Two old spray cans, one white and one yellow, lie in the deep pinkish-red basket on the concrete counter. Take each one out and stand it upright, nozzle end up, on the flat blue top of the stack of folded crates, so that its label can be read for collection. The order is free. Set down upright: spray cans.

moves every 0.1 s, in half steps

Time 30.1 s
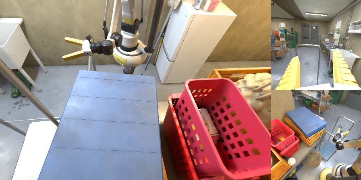C554 R405641419401507491490476596111e492559484

hold
R500496500
R500488500e500488500
R500474500e499474498
R500462500e499462498
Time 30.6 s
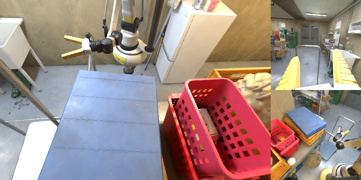C554 R405637419401507491490476596111e493556485

R500454500e503456505
R500448500e504452509
R500448500e504452507
R500454500e501456502
R500456500e500458500
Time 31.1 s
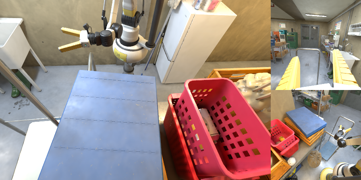C554 R405624419401507491490476596111e493544486

R500460500e499460498
R500462500e498460496
R500460500e498458496
R500458500e499458498
R500456500e501456502
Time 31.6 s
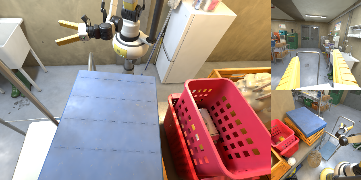C554 R405613419401507491490476596111e493533486

R500456500e499456498
R500456500e500456500
R500458500e500458500
R500460500e499458498
R500468500e496462487
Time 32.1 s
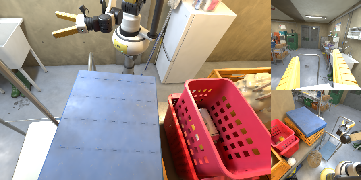C554 R405602419401507491490476596111e493521486

R500478500e496472488
hold
R500500500
hold
hold
hold
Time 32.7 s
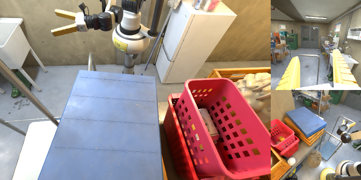C554 R405600419401507491490476596111e492518484

R505498497498500496500
R513498494496500493500
R523498488492502488500
R530500483489504483500
R539500476487504478500
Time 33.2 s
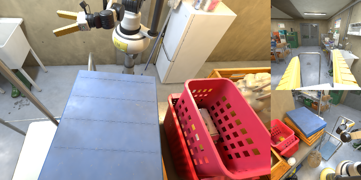C554 R409600417401515492489482598111e495516488

R548498472482504473500
R557496470480504469500
R557498470480504469500
R558498469480504469500
R559498466482506469500
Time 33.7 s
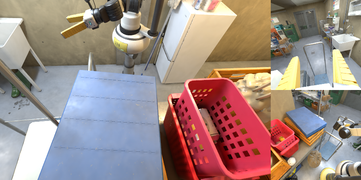C554 R424599409408539491492502600111e501513499

R561496465481506467500
R563496465480506468500
R563496465480506468500
R563496465481506467500
R565496464481506467500
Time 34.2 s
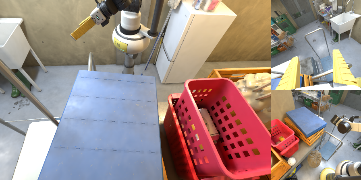C554 R441598399423562488501521598111e503512505

R565494464482506469500
R566494463482506469500
R568494462481508467500
R572492460480508468500
R574492461481508467500
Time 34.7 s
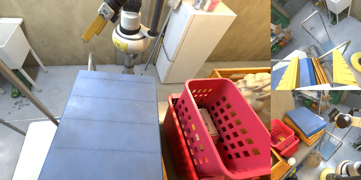C554 R459596389441579481516534592111e504512506

R576492460481510467500
R575490458481510467500
R579490457481512467500
R582488457481512467497
R583488457484512468500
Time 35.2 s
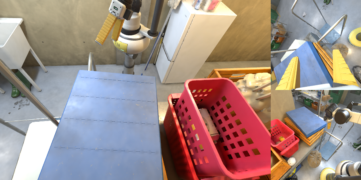C554 R480593379463589472537541583111e504512505

R589488454484514468494
R592486452484516468500
R593486454487516469497
R596486455488516470500
R598484454488518470496
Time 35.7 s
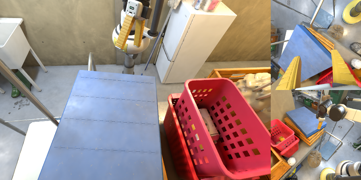C554 R504589367483592465560538571102e506513499

R600486453490520471500
R600486455494520474497
R603486456497520475500
R601486457497522477497
R600488459498522479500
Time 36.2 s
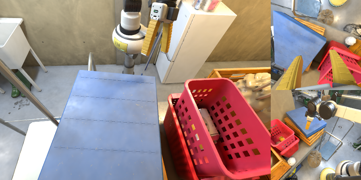C554 R531585356496593463579525556093e510516488

R604490462499522480496
R603492465500522482500
R606492466502522481497
R605494468503522483500
R607498472502522486500
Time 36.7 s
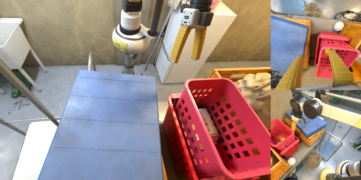C554 R558583346503593464592511538087e519522474

R607504476503522487500
R599508480503518487500
R583508483502514490500
R565508488503512492497
R543506492501508493500
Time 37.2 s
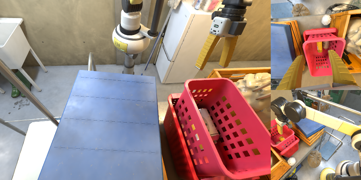C554 R582584341506594467598502522087e530533463

R527504496500504496500
R513502498499502498500
R505502497
hold
hold
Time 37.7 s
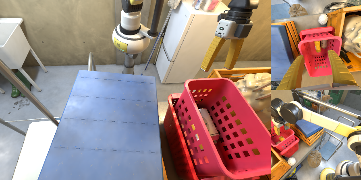C554 R586585340506594467598500520084e532535461

hold
R493504495499500498490
R483512488496502497479
R469524477495504494500
R457534468493504490471
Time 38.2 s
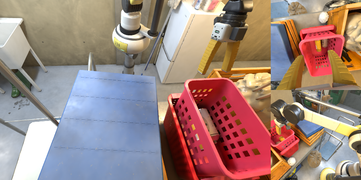C554 R583588338508593464598498518084e530533461

R447542459490504489500
R442548455490504489500
R447552457491506491500
R459558462492504493500
R477562471495502494500
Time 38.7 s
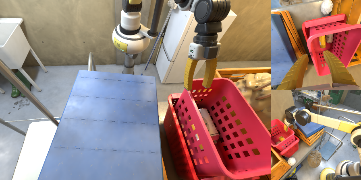C554 R569601327515589456598491515055e524532460

R488568477
R498566479
R504562480
R505552484
R506540486
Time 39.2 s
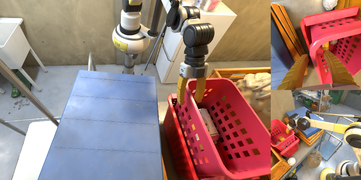C554 R568617321516588455598489515055e524538454

R505526491
R504514494
R501506497
hold
R500500500500500500460
R500500500500500500460
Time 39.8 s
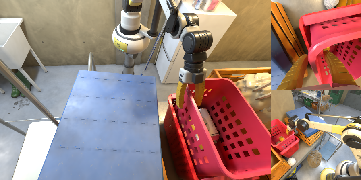C554 R569621320516588455598490515055e525540452

R500500500500500500460
hold
R500500500500500500460
R500500500500500500481
hold
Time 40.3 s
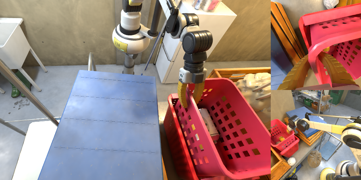C554 R569621320516588455598490515016e525540452

hold
hold
hold
hold
R496500502
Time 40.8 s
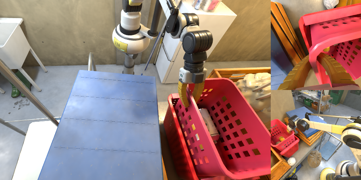C554 R569621320516588455598490515002e525540452

R493500504
R486500507
R478500511
R471502514
R469502518503502501500
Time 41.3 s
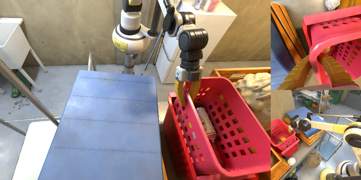C554 R565621322516588455598490515002e523538454

R468504520504500500500
R469506522504500500500
R467504523
R465504524
R468504525
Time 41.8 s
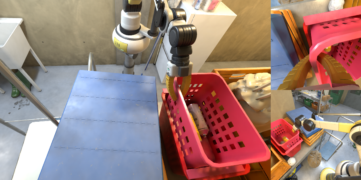C554 R557622328516588456598489514002e519533458

R469504528
R471504528
R475504526
R478504524
R482504522
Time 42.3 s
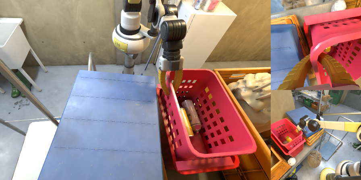C554 R550622335516589456598489513003e516528464

R486504518
R491504513
R495504507
hold
hold
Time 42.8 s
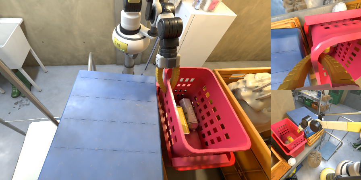C554 R548622338516589457599489513003e515526466

R500502500503498501525
R500498500503498501537
R498490501501498502500
R498476501501498502540
R496452502500498500540
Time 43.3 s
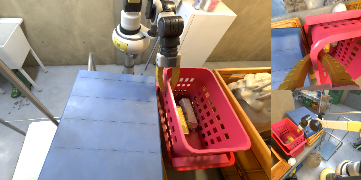C554 R547619338515589458599490514024e515526467

R496432500500500500531
R502422495501500502500
R516418488504500503500
R543434483509500505500
R566460481514500506504
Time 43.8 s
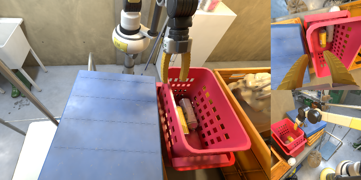C554 R550600336514591461599491513056e516526468

R582500475517500507500
R584536472520500508500
R568570471520500508500
R552594474521500507504
R532606475520502508500
